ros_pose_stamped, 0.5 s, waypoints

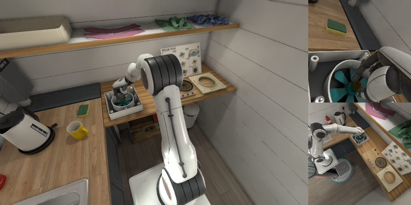R 715 85 72, 0 1 -100, 74 68 0, 0, tips 5 54 176, 36 82 178, 10 63 99, -14 58 89, -31 58 80. Camera 16 125 725, 63 -27 -73, -40 -92 0
pose: {position: {x: 0.7154, y: 0.0853, z: 0.0717}, orientation: {x: -0.403, y: -0.915, z: -0.002, w: 0.003}}
gripper: {position: 0.0000}
thumb: {thumb_x: 0.0050, thumb_y: 0.0537, thumb_z: 0.1762}
index: {index_x: 0.0362, index_y: 0.0822, index_z: 0.1779}
middle: {middle_x: 0.0096, middle_y: 0.0634, middle_z: 0.0991}
ring: {ring_x: -0.0141, ring_y: 0.0585, ring_z: 0.0885}
little: {little_x: -0.0309, little_y: 0.0577, little_z: 0.0800}

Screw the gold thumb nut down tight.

pose: {position: {x: 0.7157, y: 0.0853, z: 0.0713}, orientation: {x: -0.403, y: -0.915, z: -0.001, w: 0.003}}
thumb: {thumb_x: 0.0216, thumb_y: 0.0564, thumb_z: 0.1739}
index: {index_x: 0.0242, index_y: 0.0800, index_z: 0.1753}
middle: {middle_x: 0.0096, middle_y: 0.0633, middle_z: 0.0987}
ring: {ring_x: -0.0141, ring_y: 0.0585, ring_z: 0.0887}
little: {little_x: -0.0303, little_y: 0.0578, little_z: 0.0795}
